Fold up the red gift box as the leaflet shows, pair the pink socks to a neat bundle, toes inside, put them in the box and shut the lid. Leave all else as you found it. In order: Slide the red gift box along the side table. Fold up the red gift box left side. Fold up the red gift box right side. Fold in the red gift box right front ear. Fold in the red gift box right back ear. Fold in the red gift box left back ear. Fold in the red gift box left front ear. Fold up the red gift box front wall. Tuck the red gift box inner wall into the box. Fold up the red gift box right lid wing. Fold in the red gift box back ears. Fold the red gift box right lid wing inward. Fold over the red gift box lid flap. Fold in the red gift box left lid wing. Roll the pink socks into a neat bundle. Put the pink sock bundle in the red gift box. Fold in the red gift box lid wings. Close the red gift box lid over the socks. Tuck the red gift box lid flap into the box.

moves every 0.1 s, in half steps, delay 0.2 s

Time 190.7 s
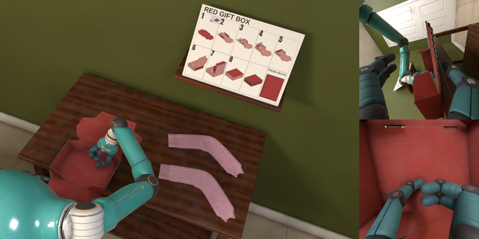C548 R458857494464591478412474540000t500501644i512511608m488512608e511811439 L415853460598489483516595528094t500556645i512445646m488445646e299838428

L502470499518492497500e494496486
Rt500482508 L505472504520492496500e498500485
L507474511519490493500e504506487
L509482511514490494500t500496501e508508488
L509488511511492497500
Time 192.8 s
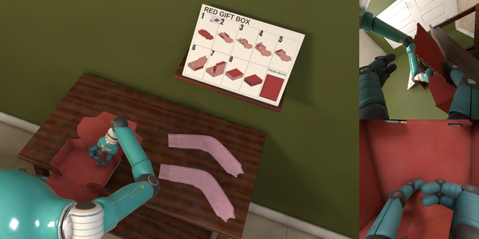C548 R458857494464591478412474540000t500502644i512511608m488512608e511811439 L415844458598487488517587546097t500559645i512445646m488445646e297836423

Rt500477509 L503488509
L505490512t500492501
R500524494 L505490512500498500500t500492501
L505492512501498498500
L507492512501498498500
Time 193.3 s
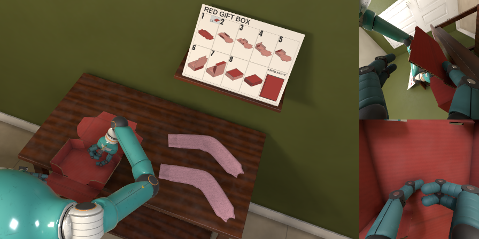C548 R458856494464591478412474540000t500502644i512511608m488512608e511811439 L415841459598487488517587546094t500556646i512445646m488445646e296836425

Rt500476509 L506492514t500496500
L506494514502498499500
L507496517t500498500
L506496514t500499500
L505498512t500500501
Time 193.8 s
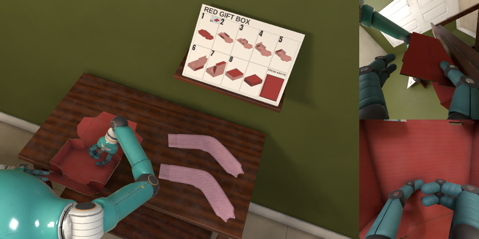C548 R458856494464591478412474540000t500501644i512511608m488512608e511811439 L416839461598486489517587545091t500553646i512445646m488445646e297836426

Lt500500501
Lt500500501
Lt500499500
Lt500499500
R502524492 Lt500500499
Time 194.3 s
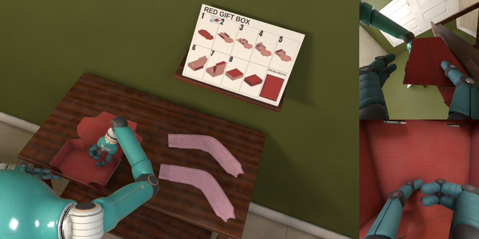C548 R458856494464591478412474540000t500500645i512511608m488512608e511811440 L416839462598486489517587545094t500555646i512445646m488445646e297836427

Lt500495499i500505500m500505500
Rt500478509 L505504510t500487500i500512500m500513500
L506510514t500487500i500512500
L507510517498500499500i500512500m500513500e506504514
R502524492 L509508519493498502500t500494500i500510500m500505500
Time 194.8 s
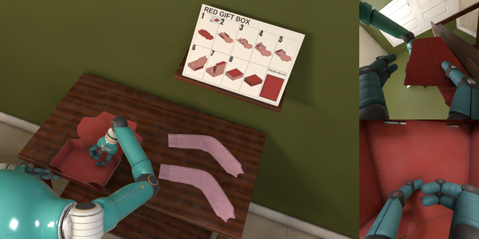C548 R458857494464591479412474540000t500500645i512511608m488512608e511811439 L417839463598486489517587545088t500554645i512449646m488449646e298837427

R502522492 L508510521490496505500t500496500i500505500m500505500
L507510519486496504500t500496500i500505500m500505500
R502524492 L505510518482496505500t500496500m500504500
L507510519479498508500t500497500i500504500m500503500
Rt500479507 L505510518478496510500t500489499i500511499m500510499
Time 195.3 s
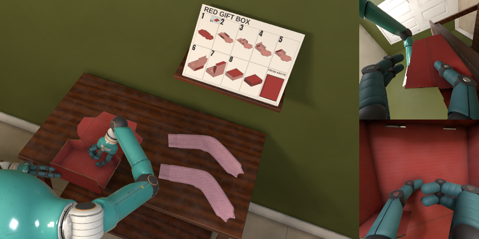C548 R458857494464591479412474540000t500500645i512511608m488512608e511811439 L418841466599487491515591538061t500539645i512462646m488461646e299837431

L505510518479494508500t500502501i500500501m500501500
L504508516479496508500t500505501i500498500
Rt500479508 L504508514478498510500t500509501e489480530
L504510514474496511500t500509501e488478532
R502524494 L504508516472494510500t500508501e491484522
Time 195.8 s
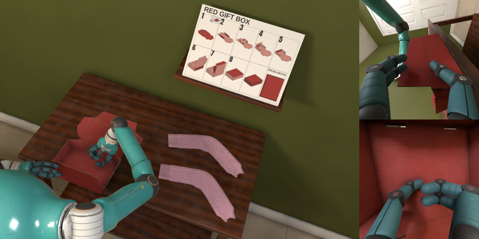C548 R458857494464591479412474540000t500500645i512511608m488512608e511811439 L420842470600492495508598520048t500532645i512467647m488466646e297834436

Rt500480508 L502506515474494511500t500507501e492486519
L502506515474494511500
L502506515476496511500
L502504513479498508500t500501500i500501500
L501504511486498506500t500489498i500507499m500508499
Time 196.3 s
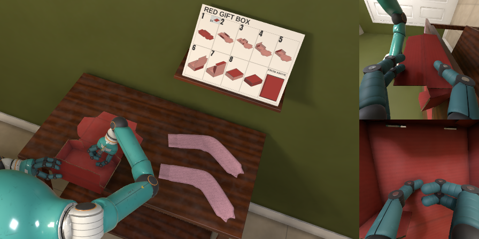C548 R458857494464591478412474540000t500500645i512511608m488512608e511811440 L420843472600501499499600495059t500540646i512464646m488463647e295829442

Lt500479495i500515497m500515497
Rt500481508 Lt500471492i500520495m500522495
Lt500483496i500510498m500515497
Lt500499501i500499501m500504500
Lt500522506i500483504m500487503
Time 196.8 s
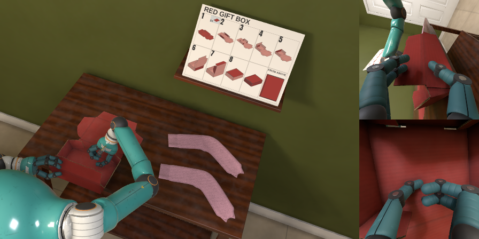C548 R458857494464591478412474540000t500500645i512511608m488512608e511811440 L421843473600505499495599486024t500518641i512480643m488474644e294826447

L501506504t500521505m500484503
Lm500484502
Lm500489501
Lm500493500
Lm500496500
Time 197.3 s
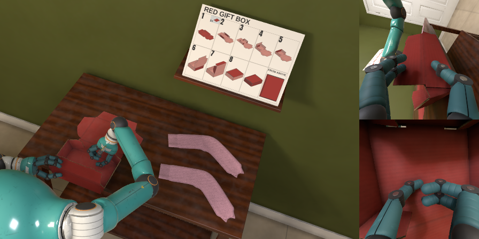C548 R458857494464591478412474540000t500500644i512511608m488512608e511811440 L421843473600505499495599486053t500535646i512466647m488463647e294826447

Rt500482508 L501502502497500503500t500501500m500499500
L502502501494500505500t500502500m500501500
Lt500501500m500503500
Lm500504500
Lm500505500
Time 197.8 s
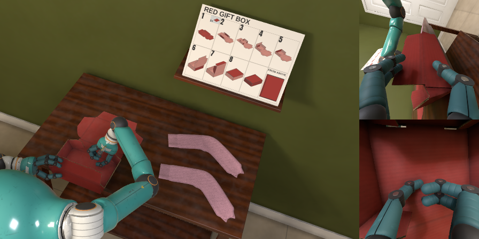C548 R458857494464591478412474540000t500501644i512511608m488512608e511811440 L421844473600506499494598484059t500537646i512465647m488457647e293825448

Lm500506500
L502506501499500504500m500507500
L502508501496500507500m500508499
L501508502491500508500m500508499
L502508507487498509500m500508499
L503508509483498507500m500508499
L503506509481498507500m500508499
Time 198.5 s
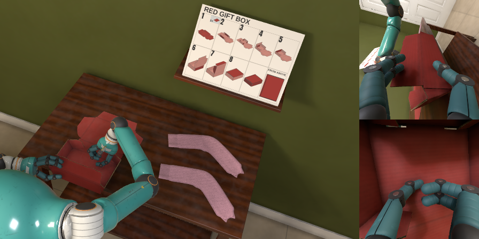C548 R458857494464591478412474540000t500501644i512511608m488512608e511811439 L421845473599510499490598481057t500537646i512465647m488461647e293822451

L502508509481496509500m500509499
L501508511483496509500
L501508511481496509500m500510499
L502508509481496509500m500510499
L502508509483496509500m500510499
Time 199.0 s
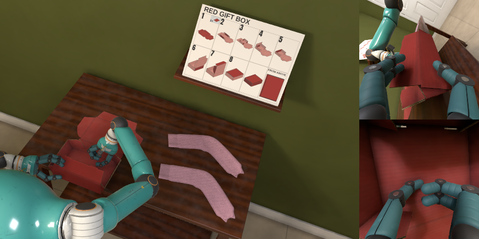C548 R458857494464591478412474540000t500501644i512511608m488512608e511811439 L422846474599516499484593467057t500537646i512465647m488462647e293817459

L500510508485498508500m500510499
L500508508488498505500m500510499e502492509
L498508506493498504500m500510499e501498502
L499506504495498503500m500510499
L499506504
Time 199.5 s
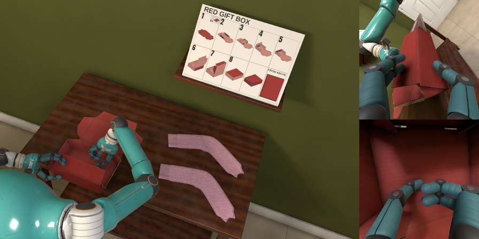C548 R458857494464591478412474540000t500501644i512511608m488512608e511811439 L422847475598522498480587455056t500537646i512465647m488463647e294812465

Lm500511499
Lt500493500
Lt500487500
hold
Lt500492500m500510498
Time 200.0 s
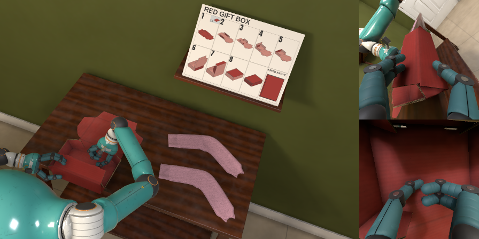C548 R458857494464591478412474540000t500501644i512511608m488512608e511811439 L422847475598522499480586454053t500534646i512465647m488463647e294811465

Lt500491499
Lt500489498
Lt500487498
hold
Lt500491498
Rt500481508 Lt500497498
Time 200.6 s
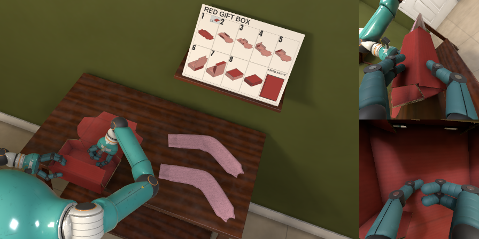C548 R458857494464591478412474540000t500501644i512511608m488512608e511811439 L422847475597522498480586453041t500522646i512465647m488464647e294811465

hold
hold
hold
L499504504
L498504499
L497504497t500506501
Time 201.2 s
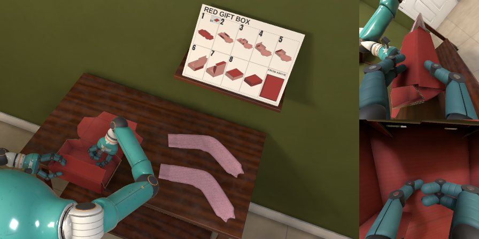C548 R458857494464591478412474540000t500501644i512511608m488512608e511811439 L422847475597522498480586453037t500519644i512465647m488465646e294811464

L497504495t500512503
Lt500511502
L499504498t500503501
Rt500480508 L499504498t500497499
hold
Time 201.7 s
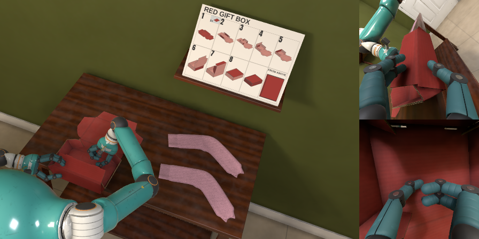C548 R458857494464591478412474540000t500501644i512511608m488512608e511811439 L422847474597522499480586453046t500528646i512465647m488466646e294811464

hold
L501500502500500500500
Lt500499500
hold
hold
